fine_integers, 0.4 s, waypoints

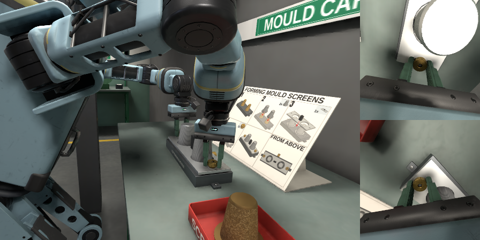R 465 -246 63, 0 0 -100, -84 55 0, 29. L 468 55 63, 0 0 -100, -100 -9 0, 29. Base. Camera 187 -752 318, 31 92 -23, 95 -31 4
46467,-24555,6328,-14904,27630,-44,2901,46765,5460,6305,23224,-21127,21,2900,0,0,0

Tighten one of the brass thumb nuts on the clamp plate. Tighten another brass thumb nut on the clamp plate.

46461,-24556,6323,-1357,31325,72,33,46864,5439,6317,11704,-29171,-7,34,-8,21,0
